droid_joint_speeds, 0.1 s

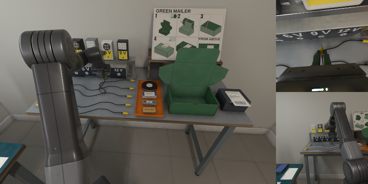R joints 35 45 63 -9 47 21, 575 -470 45, 27 -33 -91, -78 -63 0, 11. Torso joints 283. Base. Head -47 39. Camera -110 -64 536, 53 -57 -63, -73 -68 0

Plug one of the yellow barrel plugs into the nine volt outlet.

[0.02, 0.09, -0.19, 0.05, 0.15, -0.06, 1.00, 0.000, 0.000, 0.000, 0.00, 0.00, 0.00]
